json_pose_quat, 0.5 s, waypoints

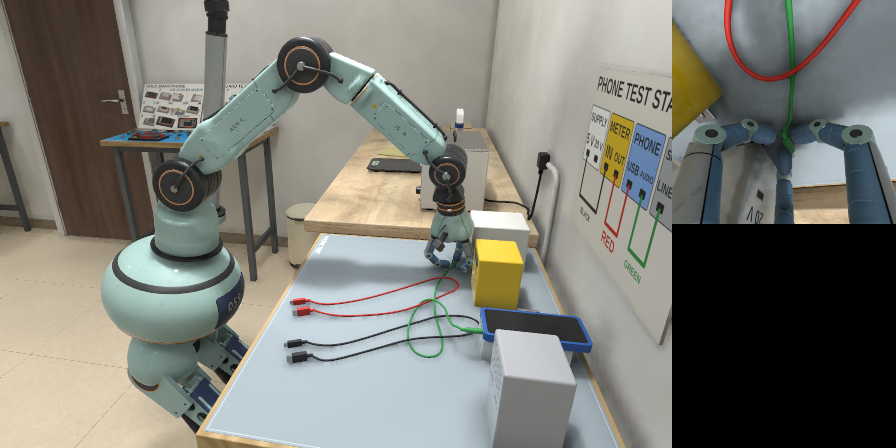R 566 84 5, 13 17 -98, -67 74 4, 21, tips 0 -18 133, 16 9 133, -16 9 132. Base. Camera 510 -870 489, -21 90 -38, 97 22 -2
{"arm": {"position": [0.566, 0.084, 0.005], "rotation": [0.091, -0.354, 0.929, 0.059], "gripper": 0.021, "thumb": [0.000, -0.018, 0.133], "index": [0.016, 0.009, 0.133], "middle": [-0.016, 0.009, 0.132]}, "base": [0.000, 0.000, 0.000]}

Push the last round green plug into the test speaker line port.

{"arm": {"position": [0.566, 0.082, 0.004], "rotation": [0.091, -0.354, 0.929, 0.058], "gripper": 0.011, "thumb": [0.000, -0.013, 0.133], "index": [0.011, 0.006, 0.133], "middle": [-0.013, 0.007, 0.133]}}
